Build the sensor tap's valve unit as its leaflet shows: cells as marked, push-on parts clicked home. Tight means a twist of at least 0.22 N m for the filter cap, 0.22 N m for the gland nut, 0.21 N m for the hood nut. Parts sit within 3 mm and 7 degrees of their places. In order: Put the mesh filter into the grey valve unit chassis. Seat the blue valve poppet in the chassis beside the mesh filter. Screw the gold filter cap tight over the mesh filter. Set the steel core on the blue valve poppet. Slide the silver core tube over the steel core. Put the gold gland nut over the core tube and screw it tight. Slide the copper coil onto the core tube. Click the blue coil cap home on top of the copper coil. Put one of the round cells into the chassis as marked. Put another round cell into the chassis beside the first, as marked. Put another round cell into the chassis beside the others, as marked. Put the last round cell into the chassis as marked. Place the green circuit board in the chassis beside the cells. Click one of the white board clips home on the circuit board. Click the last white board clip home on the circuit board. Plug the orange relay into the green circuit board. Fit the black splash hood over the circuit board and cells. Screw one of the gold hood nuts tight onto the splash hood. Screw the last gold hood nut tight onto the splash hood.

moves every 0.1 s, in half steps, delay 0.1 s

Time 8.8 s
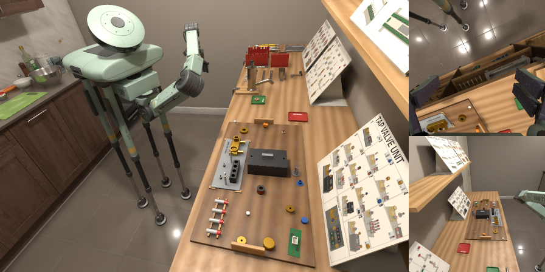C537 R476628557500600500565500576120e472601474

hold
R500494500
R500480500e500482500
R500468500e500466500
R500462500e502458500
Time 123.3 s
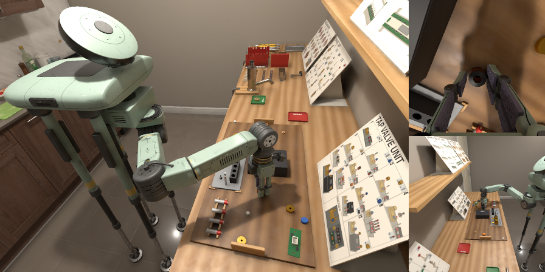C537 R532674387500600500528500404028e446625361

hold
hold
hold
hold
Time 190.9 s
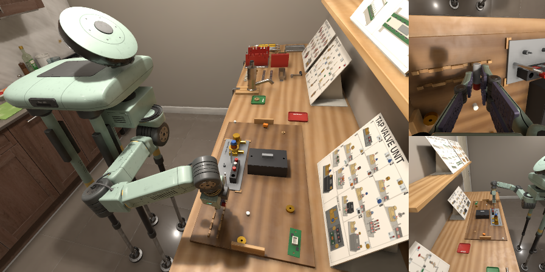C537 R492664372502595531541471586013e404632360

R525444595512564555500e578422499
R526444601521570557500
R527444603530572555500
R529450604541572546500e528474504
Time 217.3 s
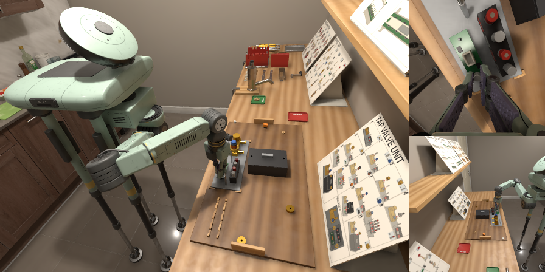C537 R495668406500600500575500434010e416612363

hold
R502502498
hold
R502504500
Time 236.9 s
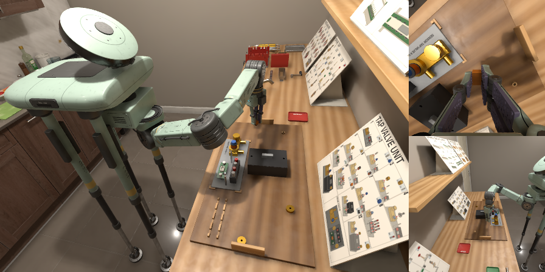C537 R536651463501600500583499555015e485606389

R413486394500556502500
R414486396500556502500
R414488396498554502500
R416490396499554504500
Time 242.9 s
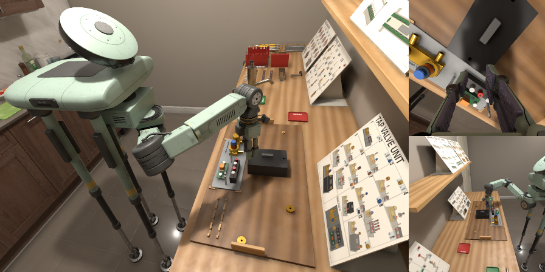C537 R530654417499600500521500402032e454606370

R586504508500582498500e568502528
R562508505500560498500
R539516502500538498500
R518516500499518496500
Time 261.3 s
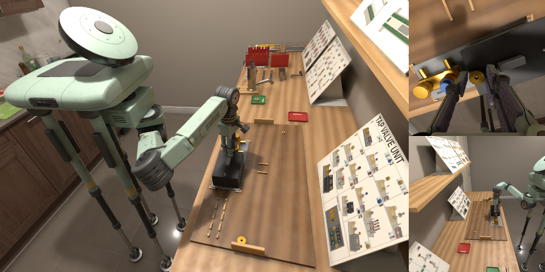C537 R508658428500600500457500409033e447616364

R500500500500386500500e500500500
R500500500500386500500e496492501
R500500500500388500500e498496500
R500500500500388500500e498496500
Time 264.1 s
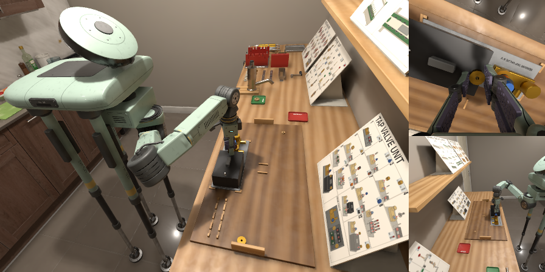C537 R508658428500600500514500599026e444609365

R500500500500622500500e495486505
R500500500500624500500e499492504
R502500500500624500500e500498502
R502500500500624500500e502504500
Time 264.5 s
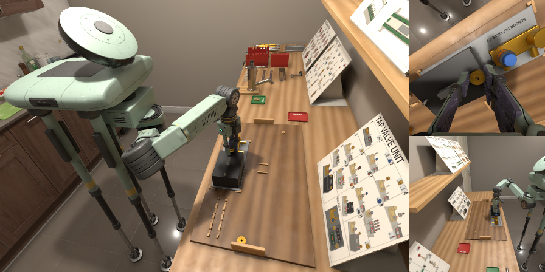C537 R508658428500600500585500552026e443606366

R502500500500624500500e500498502
R502500500500624500500e500496502
R500500500500622500500e502502500
R500500498500624500500e502500502
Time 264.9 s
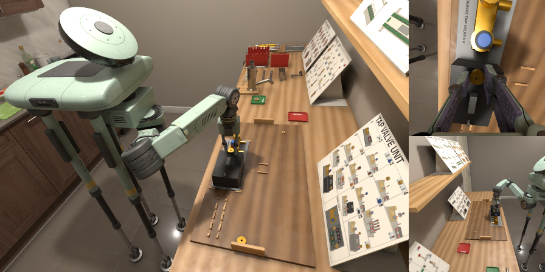C537 R508658428500600500594500465026e443607366

R500500498500622500500e502502500
R500500498500622500500e504506499
R500500498500624500500e506508499
R500500498500624502500e502500502
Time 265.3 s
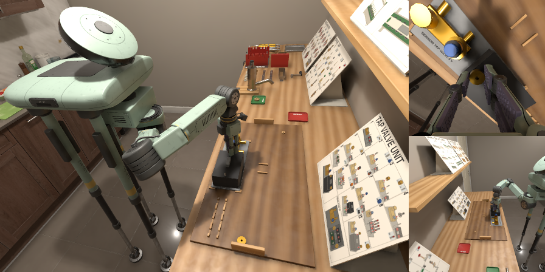C537 R508658428501600500533500405026e443607366

R500500498500624502500e498496502
R500500498500620500500e502502502
R500500498500622500500e500504498
R498500498500622500500e498498500
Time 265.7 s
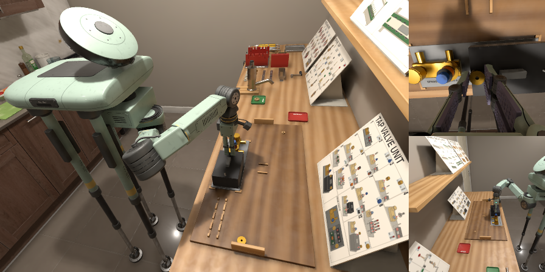C537 R508658428500600500447500415026e443607366

R498500498500624500500e500500500
R498500500500622500500e502502500
R498500500500624500500e497490505
R498500500500614500500
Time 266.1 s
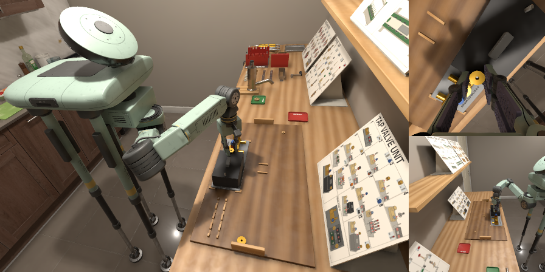C537 R508658428500600500401500489026e443606366

R498500500500574500500
hold
hold
hold
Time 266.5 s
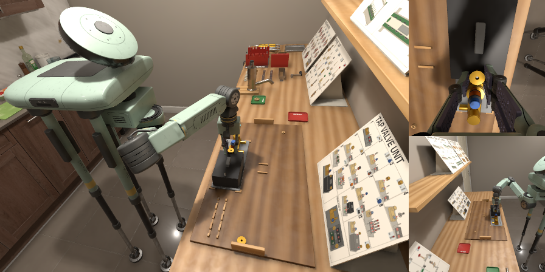C537 R508658428500600500402500521026e441602368

R500500500500500500510
R500500500500500500507
hold
hold
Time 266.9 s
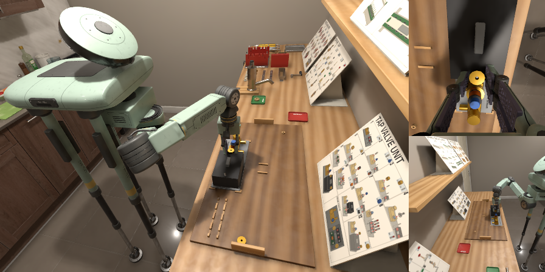C537 R508658428500600500402500522033e441602368

R500500500500474500500
R500500500500430500500e519544484
R500500500500398502500
R500500500500388502500
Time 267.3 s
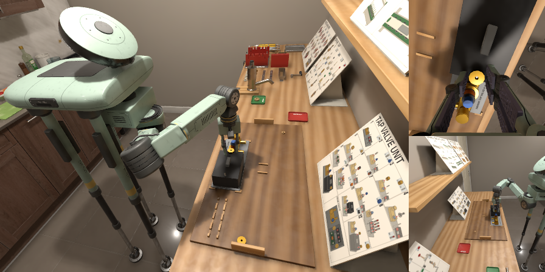C537 R508658428500600500402500479033e444609365

R500500500500386500500
R500500500500386500500e515530493
R500500500500386500500e506508499
R500500502500386500500e502502500
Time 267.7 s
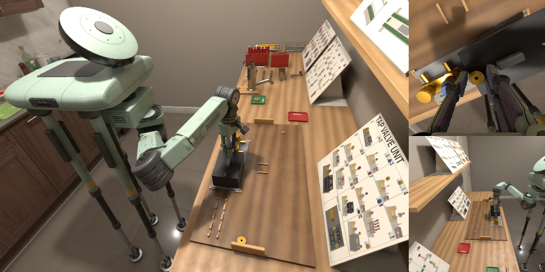C537 R508658428500600500448500415033e447616364

R500500502500384500500e498496500
R500500500500388500500e502504500
R500500500500386500500e500500500
R500502500500388500500e494490501
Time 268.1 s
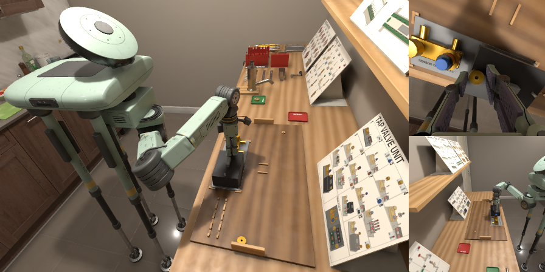C537 R508658428500600500529500404033e448616364

R500500500500388500500e498496500
R500500500500388500500e500500500
R500500500500388500500e500500500
R500500500500388500500e500502498
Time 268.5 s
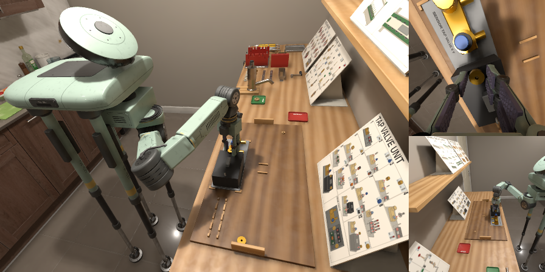C537 R508658428500600500590500456033e447615364

R500500500500386500500e498498500
R500500500500386500500e502504500
R500500500500388500500e500500500
R500500500500388500500e500500500
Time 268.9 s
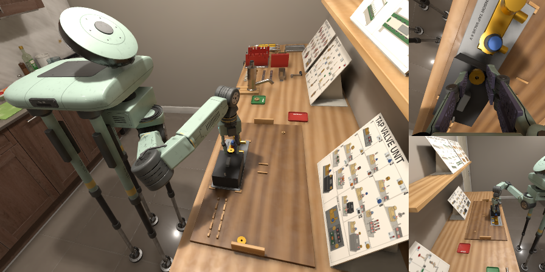C537 R508658428500600500593500536033e448616364

R500500500500388500500e502504500
R500500500500388500500e500500500
R500500500500386500500e502504500
R500500500500384500500e500500500
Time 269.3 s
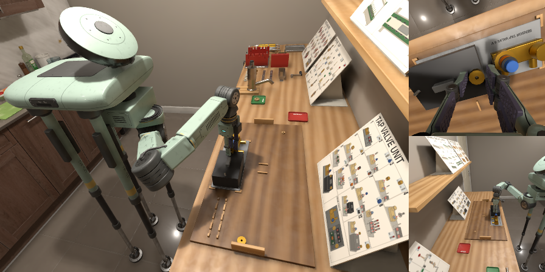C537 R508658428500600500537500593033e448616364

R500500500500386500500e500498502
R500500500500386500500e502500502
R500500500500412500488
R500500500500456500500
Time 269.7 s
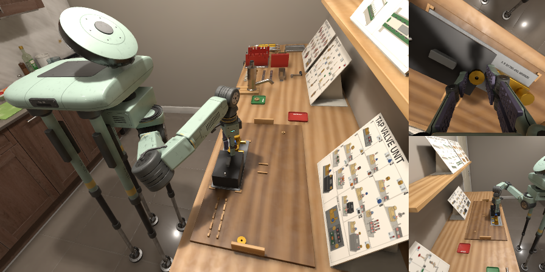C537 R508658428500600500462500593033e448618363

hold
hold
hold
hold
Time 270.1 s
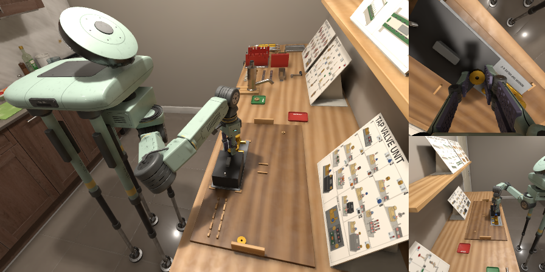C537 R508658428500600500457500590026e449618363

R500500500500528500494
R500500500500574500500e479456509
R500500500500608500500
R500500500500624500500
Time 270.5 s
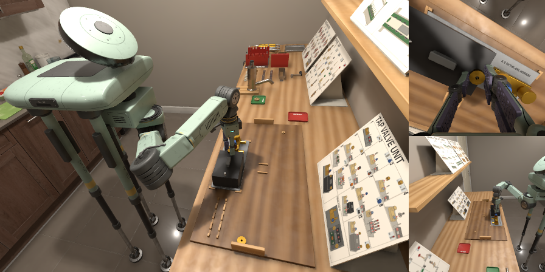C537 R508658428500600500501500600026e445611365

R500500500500624500500e484464512
R500500500500624500500e495490503
R500500500500624500500e500498502
R500500500500624500500e500498502
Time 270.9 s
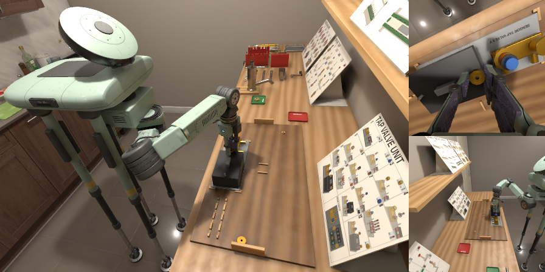C537 R508658428500600500578500562026e443607366

R500500500500624500500e502502500
R500500500500624500500e502502500
R500500500500622500500e498496502
R500500500500624500500e500500500
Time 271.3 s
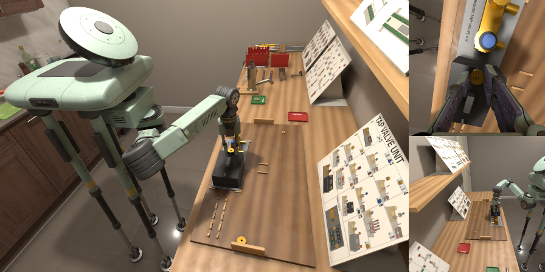C537 R508658428500600500597500476026e443606366

R500500500500622500500e505510497
R500500500500622500500e503508497
R500500500500622500500e500498500
R500500498500624500500e500500500
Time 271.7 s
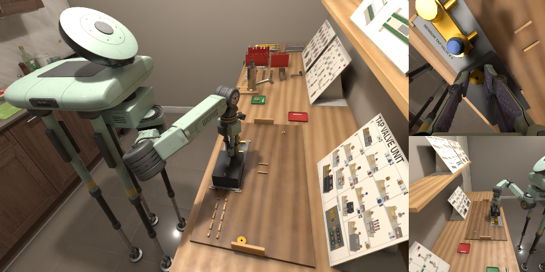C537 R508658428500600500543500410026e443607366

R500500498500624500500e500502498
R500500498500624500500e498498500
R500500498500622500500e500500500
R500500498500622500500e502504500
